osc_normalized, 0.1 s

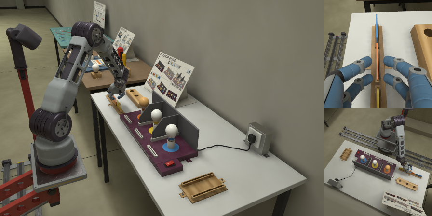R 720 493 80, 0 65 -76, 100 0 0, 19, tips 19 -18 146, 18 17 147, -18 17 146, -18 -17 146. Camera 277 -1055 807, 40 79 -46, 90 -44 2

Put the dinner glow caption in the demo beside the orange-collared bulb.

[-0.001, 0.036, -0.046, 0.003, -0.004, 0.001, 0.69, 0.000, 0.000, 0.000, 0.000, 0.000, 0.000, 0.000, 0.000, 0.000, 0.000, 0.000, 0.000]
